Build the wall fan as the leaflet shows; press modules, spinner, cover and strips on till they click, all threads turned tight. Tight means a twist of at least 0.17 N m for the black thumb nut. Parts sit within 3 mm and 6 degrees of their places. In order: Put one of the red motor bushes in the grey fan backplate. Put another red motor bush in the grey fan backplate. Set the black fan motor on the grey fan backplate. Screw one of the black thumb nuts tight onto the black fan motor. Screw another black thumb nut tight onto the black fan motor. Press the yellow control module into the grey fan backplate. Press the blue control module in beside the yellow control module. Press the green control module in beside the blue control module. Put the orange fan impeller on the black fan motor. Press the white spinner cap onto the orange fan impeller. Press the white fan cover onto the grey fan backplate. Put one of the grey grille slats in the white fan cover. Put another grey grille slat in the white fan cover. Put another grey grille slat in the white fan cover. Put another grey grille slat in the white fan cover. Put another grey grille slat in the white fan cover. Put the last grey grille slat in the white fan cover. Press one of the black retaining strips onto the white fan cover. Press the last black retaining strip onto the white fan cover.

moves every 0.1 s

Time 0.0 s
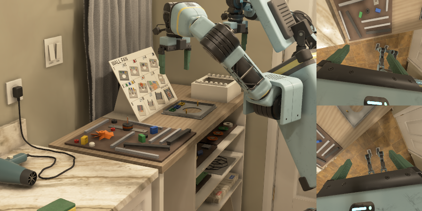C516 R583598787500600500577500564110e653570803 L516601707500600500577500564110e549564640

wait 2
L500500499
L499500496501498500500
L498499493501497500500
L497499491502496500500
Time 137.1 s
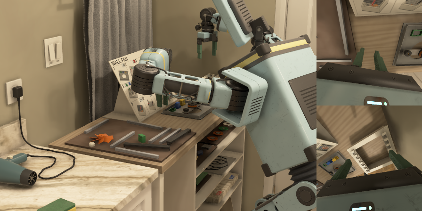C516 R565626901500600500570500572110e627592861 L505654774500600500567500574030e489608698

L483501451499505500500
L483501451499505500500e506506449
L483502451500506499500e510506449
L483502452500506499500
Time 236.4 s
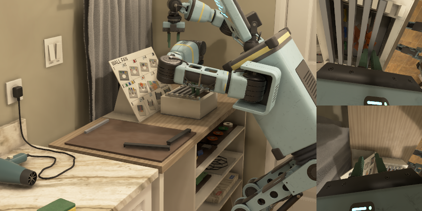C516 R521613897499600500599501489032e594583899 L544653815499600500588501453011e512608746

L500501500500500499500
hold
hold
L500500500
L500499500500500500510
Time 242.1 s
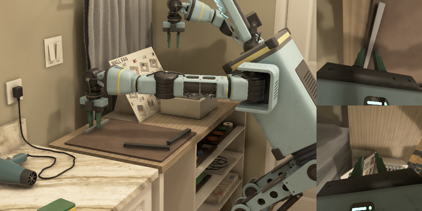C516 R521613897499600500599501489032e594583898 L434672754500600500590500456026e508620732

hold
hold
hold
hold
hold
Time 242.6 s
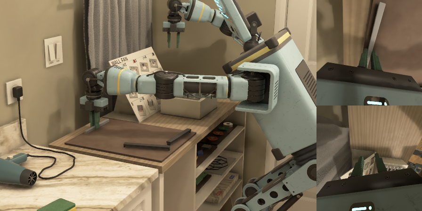C516 R521613897499600500599501489032e594583898 L434672754500600500590500456011e508620732

L502492497
L505484494
L512477490501500500500
L520473490e502488453
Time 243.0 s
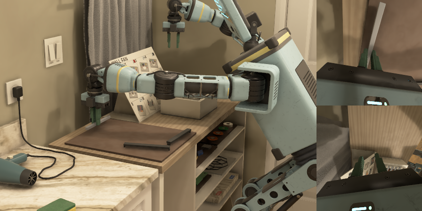C516 R521613897499600500599501489032e594583898 L437666751500600500590500456011e508619722

L528471494
L536472500
L541475506
L544477511500501499500
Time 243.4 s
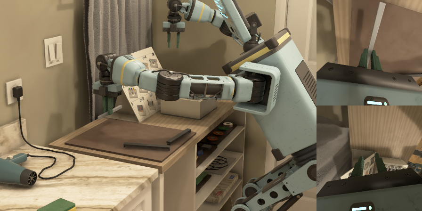C516 R521613897499600500599501489032e594583898 L451654751499600500590501456011e511614703

L545481516
L546484520e504494488
L545487522e503494493
L545489524e503495498
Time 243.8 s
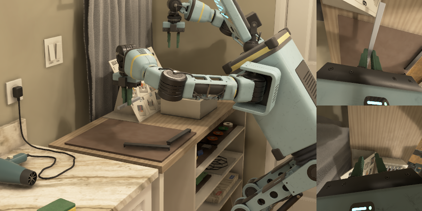C516 R521613897499600500599501489032e594583898 L471647759499600500589501455011e514612697

L545491525501500498500e500495502
L545492527
L545493528
L545495528500501499500
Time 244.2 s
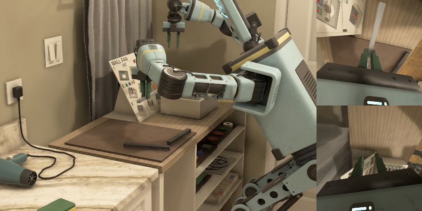C516 R521613897499600500599501489032e594583898 L490643770499600500589501455011e513610699

L544496529
L543497529e496491520
L543498530
L543499530
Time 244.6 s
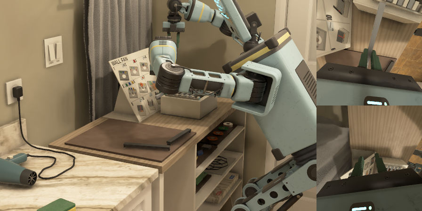C516 R521613897499600500599501489032e594583898 L509642782500600500589500454011e511607707

L543499530
L542500530
L542502530e499492536
L542503530500501499500e501491538
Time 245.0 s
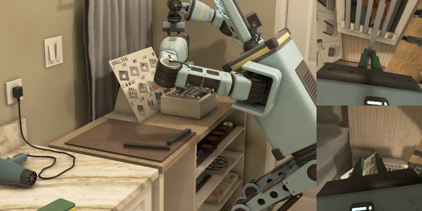C516 R521613897499600500599501489032e594583898 L527642795500600500589500454011e510604722

L540503530e502494539
L539504530e504495539
L534506526e506495536
L529507522
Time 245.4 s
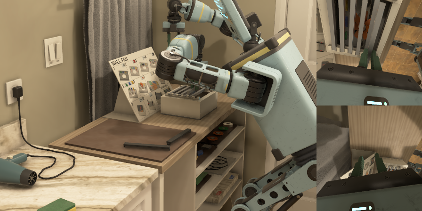C516 R521613897499600500599501489032e594583898 L544644808500600500589500454011e511602739

L520508516
L512510510
L506507505
hold
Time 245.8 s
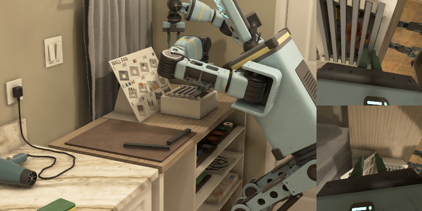C516 R521613897499600500599501489032e594583898 L550648813500600500589500454011e513603746

hold
hold
L500501500
L500503501501500500500
L501505501502500499500
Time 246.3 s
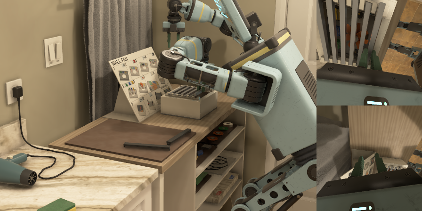C516 R521613897499600500599501489032e594583898 L551649813500600501589500454011e513603746

L501505500503500498500
L500505500503500498500
L500505500
L500504499
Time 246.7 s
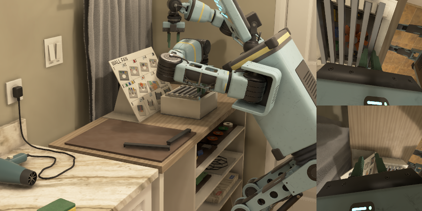C516 R521613897499600500599501489032e594583898 L551651813503600504589500454011e512606744

L499502499
L499501498499500501500
L499502499498500502500
L500503499497500502500
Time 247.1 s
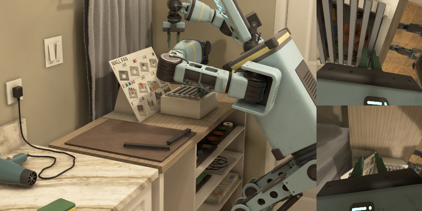C516 R521613897499600500599501489032e594583898 L550652813501600503589500454011e512606744

L500504500
L500504500498500501500
hold
hold
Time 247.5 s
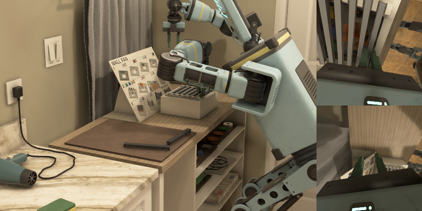C516 R521613897499600500599501489032e594583898 L550653813500600500589500454011e512605746

hold
L500500500
L500500500500500499510
L500500500500500500504
hold
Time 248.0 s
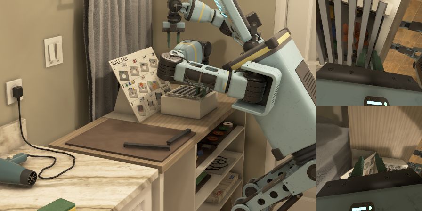C516 R521613897499600500599501489032e594583898 L550653813500600500589500454015e512605746

hold
hold
hold
L500491500501500499500
L500482500501500499519
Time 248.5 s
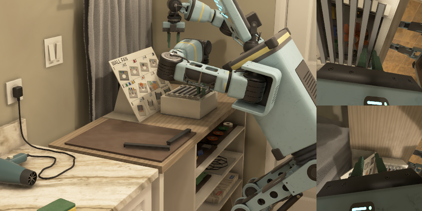C516 R521613897499600500599501489032e594583898 L550650813500600501589500454017e512605746

L498476495
L495475487
L490482472e497491472
L486493458499501500500e494497457
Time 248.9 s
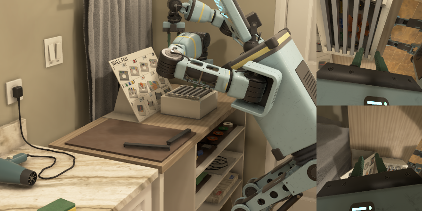C516 R521613897499600500599501489032e594583898 L547642804500600501589500454034e512600739

L484500452
L484503452500501500500
L484505452
L484505452
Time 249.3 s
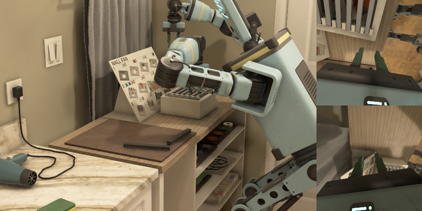C516 R521613897499600500599501489032e594583898 L541643783500600501588500452034e510604716

L484506453500501500500
L484507453e514510444
L484508452499501500500
L484508452499501500500
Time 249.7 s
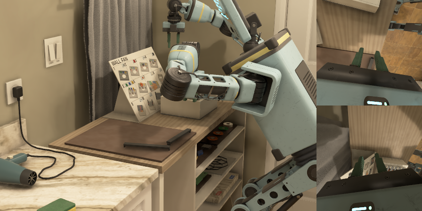C516 R521613897499600500599501489032e594583898 L534646762500600501587500451034e516610691

L484509453
L484510453500501500500
L484511453
L484512454
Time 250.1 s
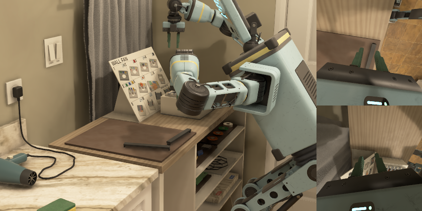C516 R521613897499600500599501489032e594583898 L527651742501600501587500450034e530616669

L485513455499501500500
L486515458
L488516464
L490515471
